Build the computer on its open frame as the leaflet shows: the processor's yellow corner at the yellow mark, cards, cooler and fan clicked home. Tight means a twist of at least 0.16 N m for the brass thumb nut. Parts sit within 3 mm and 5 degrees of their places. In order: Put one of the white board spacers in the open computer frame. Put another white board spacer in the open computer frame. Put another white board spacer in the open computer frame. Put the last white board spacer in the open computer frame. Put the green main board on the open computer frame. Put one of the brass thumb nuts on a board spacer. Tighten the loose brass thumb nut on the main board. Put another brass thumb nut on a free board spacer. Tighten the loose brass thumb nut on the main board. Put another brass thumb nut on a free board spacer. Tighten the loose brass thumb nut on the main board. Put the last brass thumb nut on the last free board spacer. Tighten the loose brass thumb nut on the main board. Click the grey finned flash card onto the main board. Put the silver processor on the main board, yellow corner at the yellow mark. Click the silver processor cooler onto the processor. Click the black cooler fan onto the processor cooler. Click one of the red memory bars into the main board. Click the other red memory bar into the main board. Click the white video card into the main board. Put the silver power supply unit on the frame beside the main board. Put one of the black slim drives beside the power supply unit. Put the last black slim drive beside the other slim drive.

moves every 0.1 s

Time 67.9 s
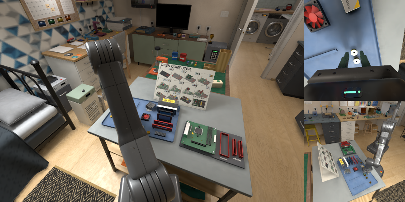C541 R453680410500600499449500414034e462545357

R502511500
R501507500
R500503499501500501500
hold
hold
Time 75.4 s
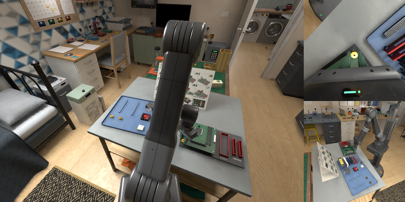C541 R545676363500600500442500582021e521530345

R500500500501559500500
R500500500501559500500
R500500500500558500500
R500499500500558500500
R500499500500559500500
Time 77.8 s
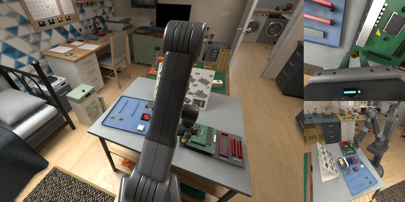C541 R546676363500600500599500515029e521530345

R499499498500443500500
R499499499501442500500
R500500499501442500500
R500500499500442500500
R500500499500441500500
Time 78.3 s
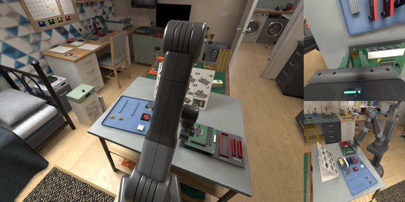C541 R546676363500600500532500595029e521530345

R499499500500441500500
R499499500500442500500
R499499500500442500500
R500499499500442500500
R500500499500441500500
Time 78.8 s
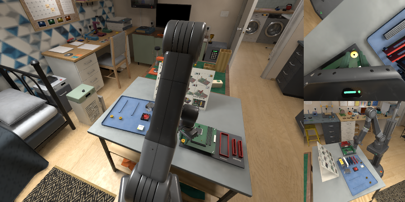C541 R546676363500600500429500571029e521530345

R500500499500441500500
R499499499500442500500
R499499499500442500500
R499500499500441500500
R500500500500441500500
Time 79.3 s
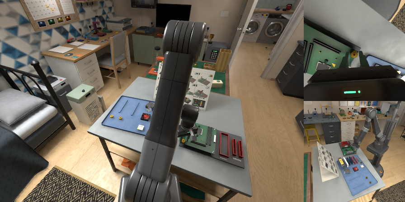C541 R545676363500600500405500468029e521530345

R500499500500442500500
R500499499500442500500
R499499499501441500500
R499499499501441500500
R500500499500442500500
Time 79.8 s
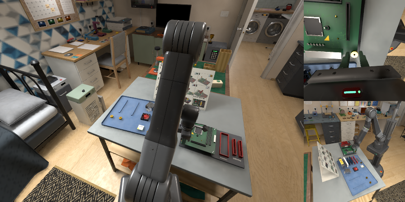C541 R545676363500600500486500401029e521530345

R500500499500442500500
R499499499500442500500
R499499499500441500500
R499500499500445500500
R500500500500466500500
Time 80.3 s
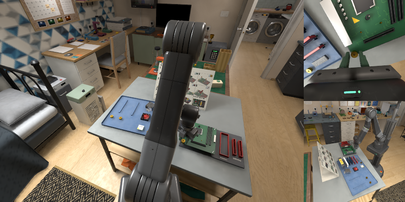C541 R545676363500600499578500438029e521530345

hold
hold
R499499499501500500500
hold
hold
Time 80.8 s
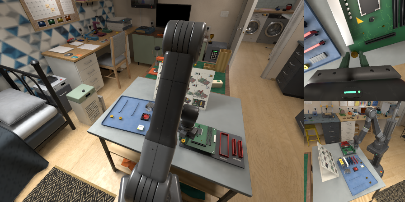C541 R545676363500600500581500441029e521530345

R500500499500500500472
hold
hold
hold
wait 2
R499499499500504500500
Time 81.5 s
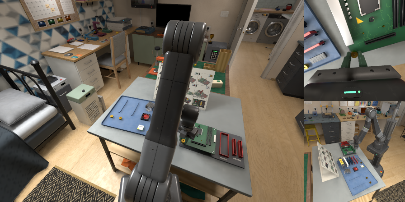C541 R546676363500600500581500441022e521530345

R499499499500525500500
R500499499500547500500
R500499499500557500500
R500499499500558500500
R499499500500558500500
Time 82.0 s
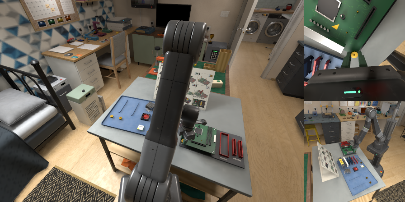C541 R546676363500600500513500401022e521530345

R499499500500559500500
R500499500500559500500
R500499499500558500500
R500499499500558500500
R500499500499559500500
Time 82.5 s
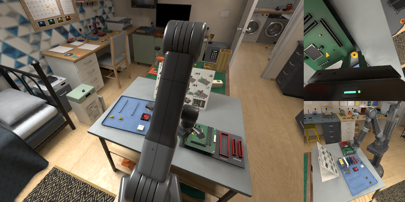C541 R546676363500600500424500435022e521530345

R499499500499559500500
R499499500500558500500
R500499500501558500500
R500499500501559500500
R500499500500559500500
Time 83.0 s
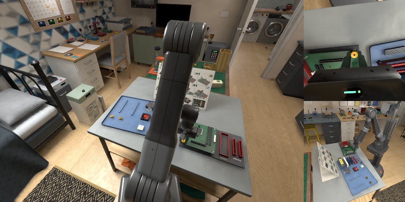C541 R546676363500600500408500539022e521530345

R500499500500559500500
R500499500501559499500
R500499500500558499500
R500499500500558500500
R500499500500559500500
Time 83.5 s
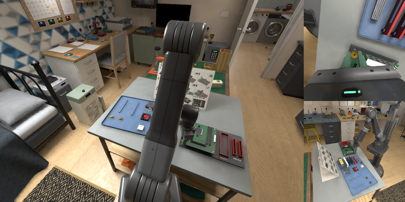C541 R546676363500600500505500600022e521530345

R500499499500559499500
R500499499500558499500
R500499499500558500500
R500499499500559500500
R500499499500559500500
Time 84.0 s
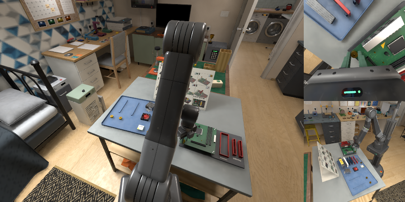C541 R546676363500600500587500550022e521530345

R500499499500554499500
R500499499500534499500
hold
hold
R500499499500500500500
hold
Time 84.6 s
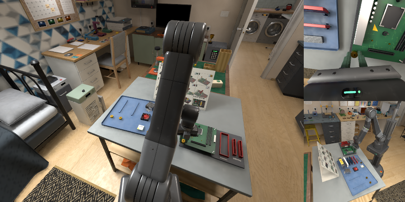C541 R546676363500600500599500489022e521530345

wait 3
R500499499500500500510
R500499499500500500506
hold
hold
R499499500500487500500
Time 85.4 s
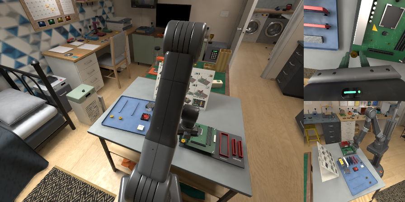C541 R546676363500600500600500491028e521530345

R499499500500463500500
R499500499500447500500
R499500499501442500500
R499499499501441500500
R500499499500442500500
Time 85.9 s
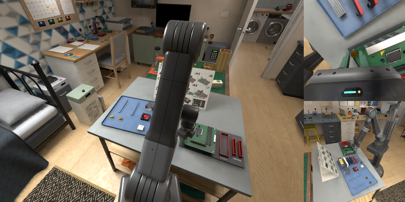C541 R545676363500600500569500572028e521530345

R500500499500442500500
R500500500500441500500
R499499499500441500500
R499499499500442500500
R499499499500442500500
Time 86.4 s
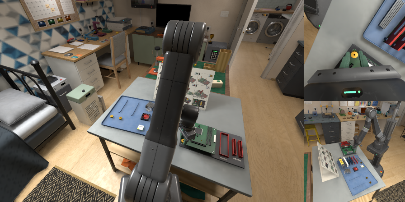C541 R546676363500600500457500590028e521530345

R500500500500441500500
R500500500500441500500
R500499499500442500500
R499499499500442500500
R499499499500442500500
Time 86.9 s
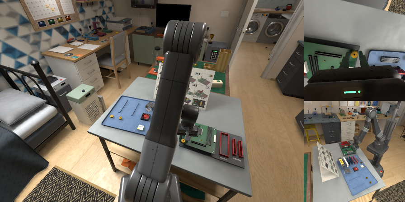C541 R545676363500600500400500501028e521530345

R499500499500441500500
R500500499500441500500
R500499499500442500500
R500499500500442500500
R499499500500442500500
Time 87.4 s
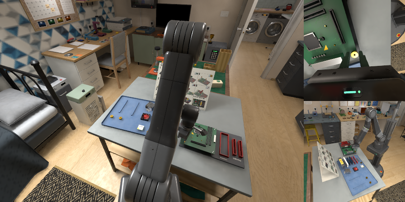C541 R546676363500600500454500411028e521530345

R499500499500441500500
R499500499500441500500
R500499499501442500500
R500499499501442500500
R500499499500442500500
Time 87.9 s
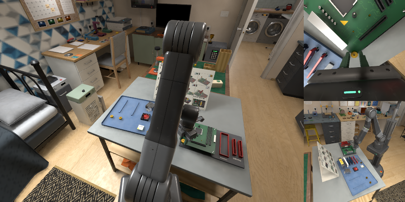C541 R546676363500600500559500419028e521530345

R499500500500455500500
R499500500500478500500
R499499499500494500500
R500499499
hold
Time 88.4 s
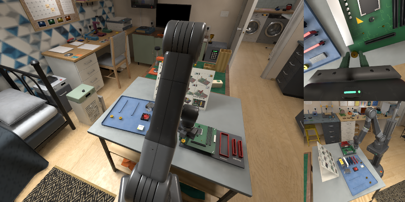C541 R546676363500600500581500441028e521530345

R500500499500500500472
hold
hold
hold
hold
R499499499
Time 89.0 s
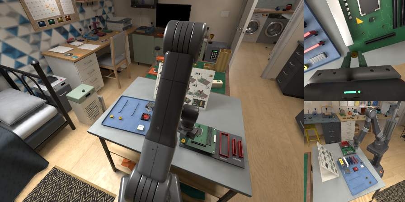C541 R546676363500600500581500441022e521530345

R499499499500514500500
R499499499500537500500
R499499499500553500500
R499499499500558500500
R499499499500559500500
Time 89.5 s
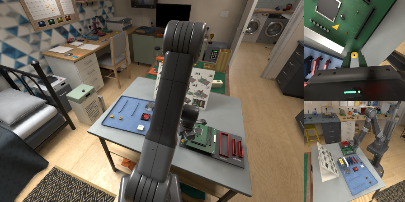C541 R546676363500600500513500401022e521530345

R499499499500559500500
R499499500500558500500
R499499500500558500500
R499499500500559500500
R499499500500559500500
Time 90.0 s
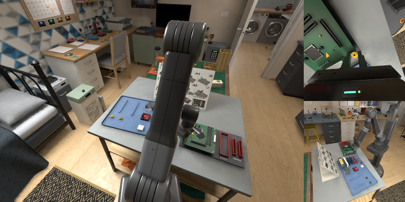C541 R546676363500600500417500444022e521530345

R499499500500558500500
R499499500500558500500
R499499500500558500500
R500499500500559500500
R500499500500559500500
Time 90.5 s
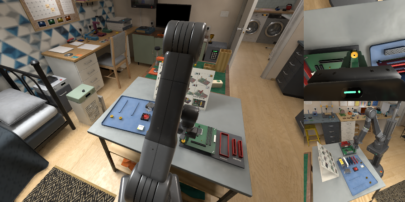C541 R546676363500600500413500549022e521530345

R500499500500558500500
R500499500500558500500
R500499500500559500500
R500499500500559499500
R500499500500558499500
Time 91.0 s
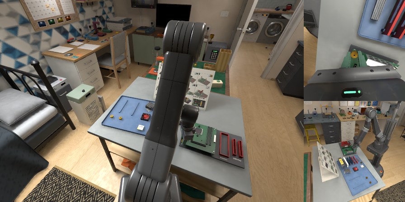C541 R546676363500600500505500600022e521530345

R500499500500558500500
R500499500500559500500
R500499499500559500500
R500499499500558500500
R500499499500558500500
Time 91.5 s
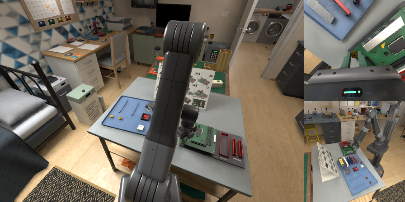C541 R546677363500600500591500540022e521530345

R500499499500559500500
R500499499500546500500
R500499499500522500500
hold
hold
R500499499500500500510
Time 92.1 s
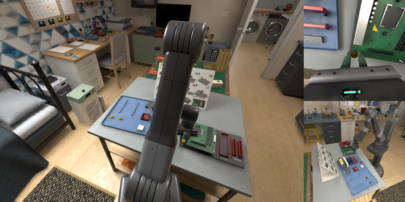C541 R546677363500600500599500489022e521530345

R500499499500500500507
hold
hold
R499499499500496500500
R499500499500475500500
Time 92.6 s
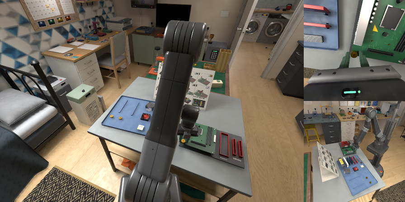C541 R546676363500600500600500496029e521530345

R499500499500453500500
R499499499500444500500
R499499500500442500500
R500500500500441500500
R500500499500441500500
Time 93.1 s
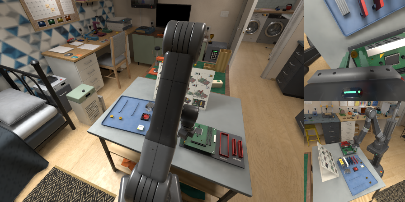C541 R546677363500600500552500585029e521530345

R500499499501442500500
R499499499501442500500
R499499499500442500500
R499499499500441500500
R500500500500441500500
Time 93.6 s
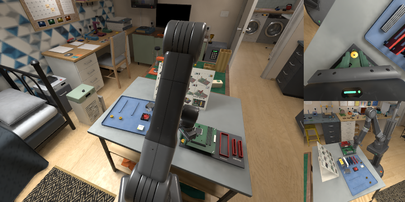C541 R546676363500600500457500590029e521530345

R500500500500442500500
R499499499500442500500
R499499499500441499500
R500499499500441499500
R500500499500442500500
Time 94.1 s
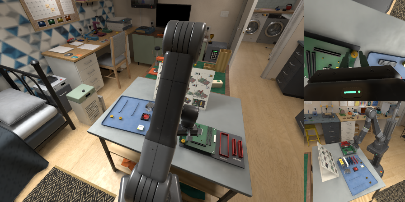C541 R546676363500600500400500490029e521530345

R500500499500442500500
R499499499500441500500
R499499500500441500500
R499499500500442500500
R500500499500442500500
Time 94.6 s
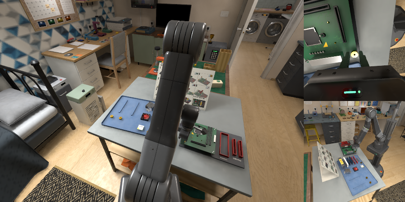C541 R546676363500600500454500411029e521530345

R500500499500442500500
R500499499500441500500
R499499499501441500500
R499499499501442500500
R499500499500446500500
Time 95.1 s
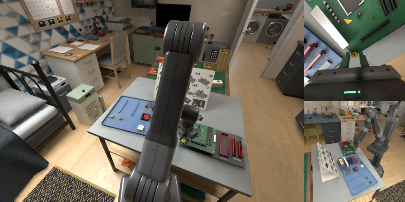C541 R546676363500600500567500426029e521530345

R499500500500466500500
R500499500500488500500
R500499499
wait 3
R499499499500500500472
hold
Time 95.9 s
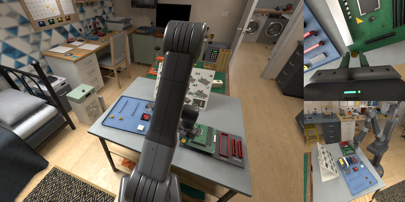C541 R545676363500600500580500441029e521530345

hold
R500500500
hold
hold
R500500500501513499500
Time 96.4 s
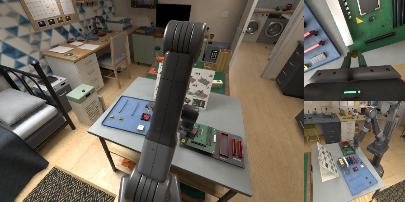C541 R546676363500600500579500439021e521530345

R500500500501537499500
R500500500500553500500
R500500500500558500500
R500500500500558500500
R500500500500558500500
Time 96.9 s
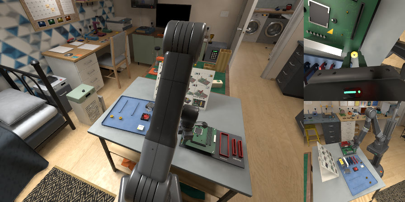C541 R546676363500600500491500400021e521530345

R500500500500559500500
R500500500500559500500
R500500500500558500500
R500500500500558500500
R500500499500559500500
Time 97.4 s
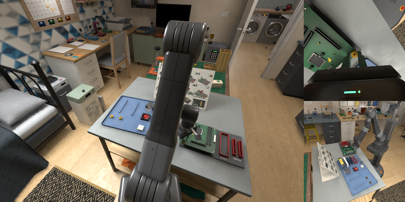C541 R546676363500600500412500453021e521530345

R500500499500559500500
R500500499500558500500
R500500499500558500500
R499500499500558500500
R499500500500559500500
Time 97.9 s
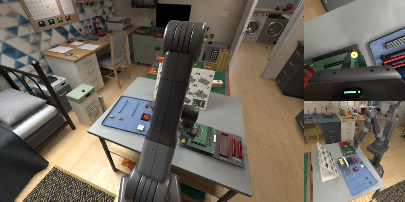C541 R546676363500600500426500567021e521530345

R499500500500559500500
R500500500500558500500
R500500499500558500500
R500500500500559500500
R499500500500559500500
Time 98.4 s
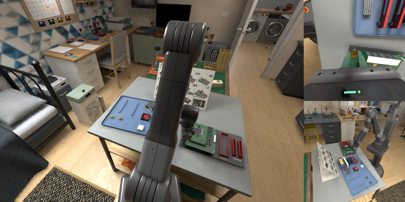C541 R546676363500600500527500596021e521530345

R499500500500559500500
R499500500500558500500
R499500500500558500500
R499500500500559500500
R500500500500559500500
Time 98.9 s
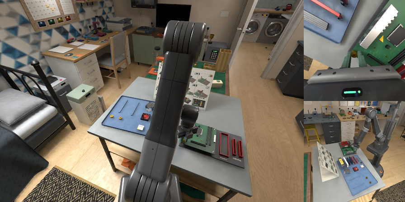C541 R546677363500600500598500519021e521530345

R500500500500545500500
R500500500500521500500
R500500500500506500500
hold
hold
R499500500500499500510
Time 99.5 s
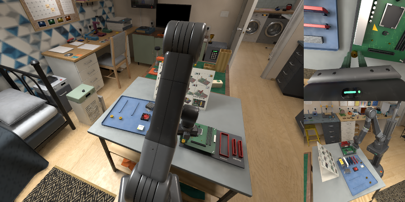C541 R546677363500600500599500488021e521530345

R500500500500499500508
hold
hold
R499499499500487500500
R499499499501465500500
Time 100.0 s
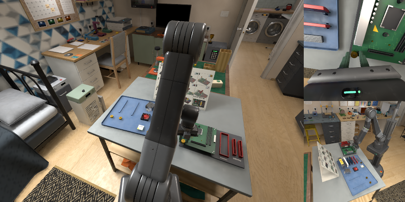C541 R546677363500600500600500496029e521531345

R499499499501450500500
R499500499500445499500
R499500499500445499500
R500499499500445500500
R500499499500445500500
